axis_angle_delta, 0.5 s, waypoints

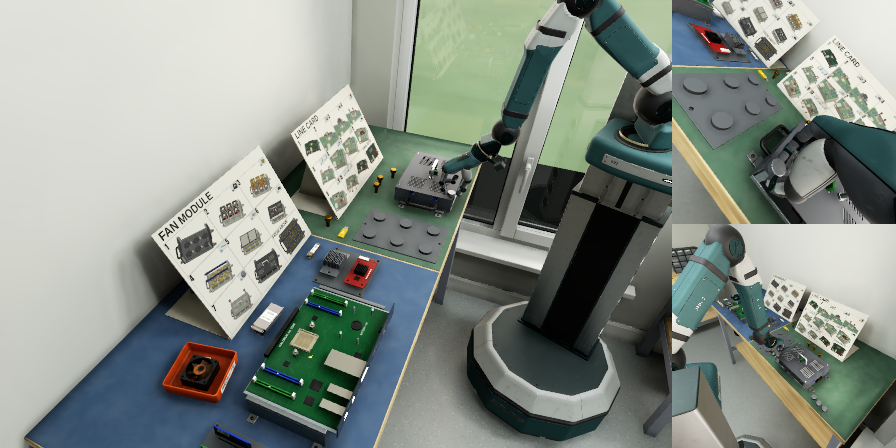R 304 -384 68, 0 0 -100, 51 -86 0, 14, tips 15 26 123, 15 67 125, 7 44 70. Base. Camera 1377 136 832, -57 -54 -62, -69 73 0

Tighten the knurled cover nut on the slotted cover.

position: 0.0 0.0 0.0; rotation: -0.42 0.75 -0.51 0.1; gripper: 0.1; thumb: -1.3 1.0 0.0; index: 1.3 -1.1 -0.1; middle: 0.0 0.0 0.4
base: 0.0 0.0 0.0
